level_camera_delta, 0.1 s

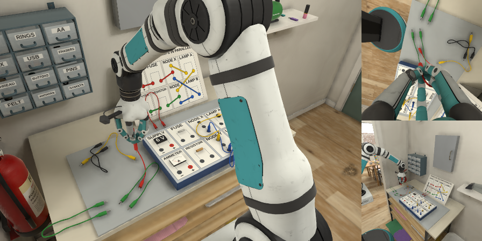R -143 582 622, -2 99 -10, 5 10 99, 3, tips 0 -6 149, 10 0 147, 5 10 148, -7 9 148, -10 -2 147. Base. Camera 811, 1 63 77, 100 -1 0

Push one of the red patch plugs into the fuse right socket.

R488459522507493499497t500509495i496498498m498494497r507490493l505499497 B500500500
